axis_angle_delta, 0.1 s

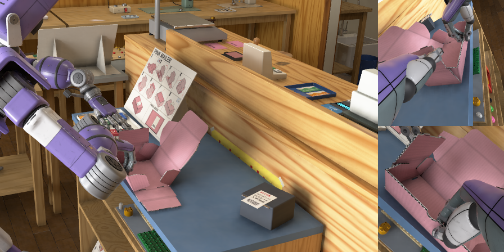R 411 -40 846, 13 3 -99, 97 20 14, 0, tips 16 40 123, 20 54 124, 4 50 124, -12 46 120. L 423 178 882, 5 -10 -99, -47 88 -11, 29, tips 56 -104 74, 26 -142 99, 4 -153 102, -18 -145 98. Base. Camera -124 -1613 1670, 41 83 -37, 90 -43 3

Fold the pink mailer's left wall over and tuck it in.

right position: 0.0 -0.1 -0.5; rotation: -0.13 0.99 -0.10 0.8; thumb: -0.1 3.1 -1.7; index: 0.0 -2.0 -1.0; middle: 0.1 -1.3 -0.8; ring: 0.0 -0.1 0.0
left position: 0.1 -3.5 0.2; rotation: 0.86 0.51 -0.06 7.9; gripper: 2.9; index: 0.1 -0.3 -0.5; middle: 0.0 0.0 0.0; ring: 0.0 0.0 0.0
base: 0.0 0.0 0.0
